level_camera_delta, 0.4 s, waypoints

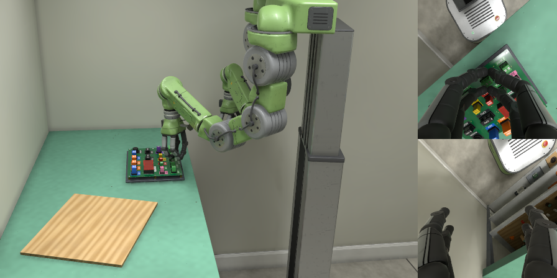R 101 761 2021, 0 100 0, -54 0 -84, 126, tips 18 -74 147, 18 74 147, -18 74 147, -18 -74 147. L -109 739 1696, 8 100 -5, -53 0 -85, 0, tips 18 7 146, 18 -6 146, -18 -6 145, -18 7 145. Base. Camera 805, 1 37 93, 100 -2 0

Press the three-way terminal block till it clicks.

R499501501500500500500 L508523494500500499500t500497499i500504499m500503500r500498500 B500500500
